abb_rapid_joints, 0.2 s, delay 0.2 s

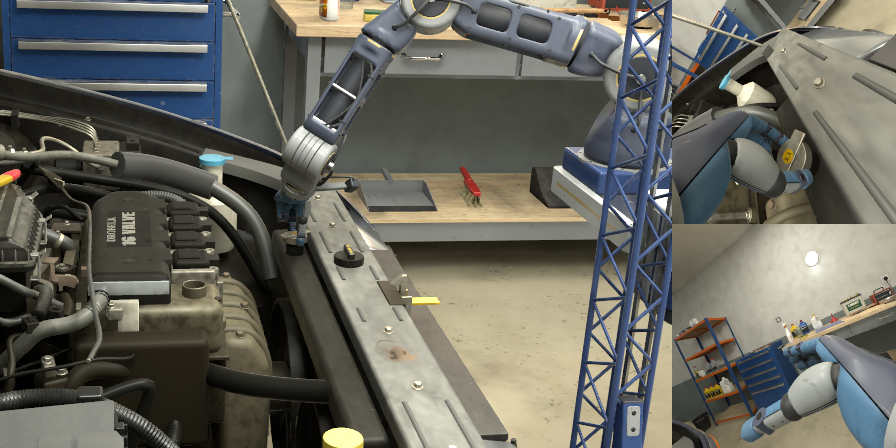R joints 36 51 19 140 -61 -87 58, 620 -70 1018, 29 95 -9, 92 -26 29, 81, tips 13 -10 103, 18 89 104, 3 90 105, -11 90 102. L joints 70 70 -17 82 84 50 -136, 399 665 751, 1 -1 -100, -99 -13 -1, 23, tips 14 -15 104, 13 -64 105, 5 -38 53, -9 -37 46. Torso joints 564. Camera -1514 973 1439, 93 -19 -32, -18 -98 5
T_ROB_R: MoveAbsJ [36.4,50.8,19.0,140.0,-60.9,-87.4,58.3], vmax, fine, tool0;
T_ROB_R: g_MoveTo 80.6;
T_ROB_R: Set_thumb [12.5,-10.3,103.3];
T_ROB_R: Set_index [17.8,89.0,104.3];
T_ROB_R: Set_middle [3.3,89.6,105.3];
T_ROB_R: Set_ring [-10.6,89.9,102.2];
T_ROB_L: MoveAbsJ [69.6,70.3,-16.8,82.3,83.5,50.3,-135.9], vmax, fine, tool0;
T_ROB_L: g_MoveTo 23.2;
T_ROB_L: Set_thumb [14.4,-15.2,104.4];
T_ROB_L: Set_index [13.1,-64.3,105.2];
T_ROB_L: Set_middle [5.1,-37.7,53.1];
T_ROB_L: Set_ring [-8.7,-36.6,46.5];
Set_torso [563.8];

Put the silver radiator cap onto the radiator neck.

T_ROB_L: MoveAbsJ [69.6,69.9,-16.6,82.8,83.4,49.9,-139.5], vmax, fine, tool0;
T_ROB_L: g_MoveTo 29.5;
T_ROB_L: Set_thumb [14.4,-10.1,104.4];
T_ROB_L: Set_index [12.4,-68.9,105.1];
T_ROB_L: Set_middle [5.1,-37.7,53.0];
T_ROB_L: Set_ring [-8.7,-36.6,46.4];
